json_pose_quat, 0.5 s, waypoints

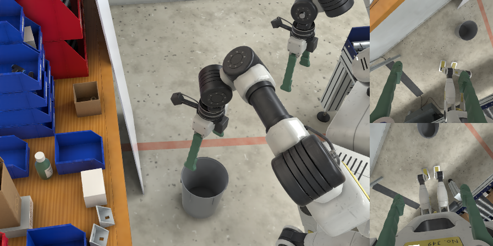R 379 -36 1187, -15 0 -99, 0 -100 0, 124. L 454 381 1195, 0 0 -100, 0 -100 0, 124. Camera 157 1014 2189, 31 -53 -79, -82 -57 6
{"right": {"position": [0.379, -0.036, 1.187], "rotation": [0.001, -0.997, 0.001, 0.074], "gripper": 0.124}, "left": {"position": [0.454, 0.381, 1.195], "rotation": [0.000, 1.000, 0.000, 0.000], "gripper": 0.124}}

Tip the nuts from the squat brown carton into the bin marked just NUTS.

{"right": {"position": [0.379, -0.036, 1.185], "rotation": [0.001, -0.997, 0.001, 0.073]}, "left": {"position": [0.453, 0.380, 1.195], "rotation": [-0.001, 1.000, 0.000, 0.001]}}
